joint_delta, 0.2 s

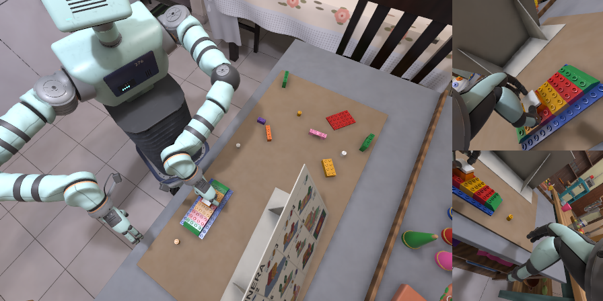R joints 79 89 -67 121 80 -70 82, 542 -290 90, 0 0 -100, 100 0 0, 76, tips 12 -5 104, 17 84 105, 3 84 105. L joints 104 20 -83 73 84 -98 130, 620 -58 59, 2 -6 -100, -95 -32 0, 17, tips 14 -19 91, 14 -58 92, 5 -38 53. Torso joints 146. Base. Camera 833 -95 819, -38 23 -90, 63 78 -6

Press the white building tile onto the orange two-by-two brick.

R500499500499501500499501t500500500i500500500m500500500 L497498499497496504498485t500493497i501508497m500500500 B500500500
